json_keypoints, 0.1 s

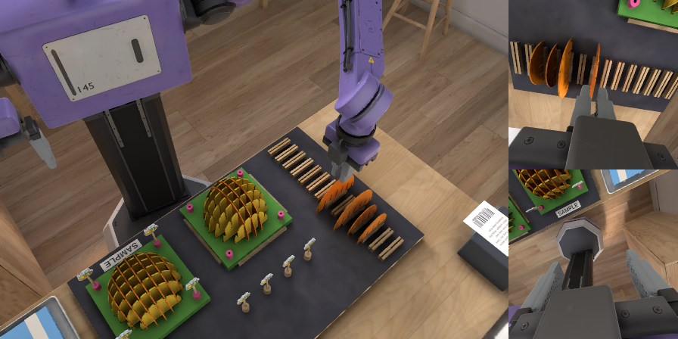R 340 -199 302, 0 0 -100, 0 -100 0, 94. L 488 348 129, 0 0 -100, -97 -23 0, 12. Base. Camera 847 -24 847, -51 24 -82, 44 90 -1
{"right": {"points": [339.5, -199.2, 421.8, 339.7, -142.2, 301.8, 339.5, -256.2, 301.8]}, "left": {"points": [488.3, 348.3, 248.7, 472.9, 344.1, 128.7, 503.9, 351.5, 128.7]}, "base": [0.0, 0.0, 0.000]}

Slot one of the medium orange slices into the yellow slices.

{"right": {"points": [339.6, -199.4, 421.7, 339.8, -142.4, 301.8, 339.6, -256.4, 301.7]}, "left": {"points": [488.6, 348.3, 247.6, 473.2, 344.1, 127.6, 504.2, 351.5, 127.6]}, "base": [-0.1, 0.0, 0.000]}
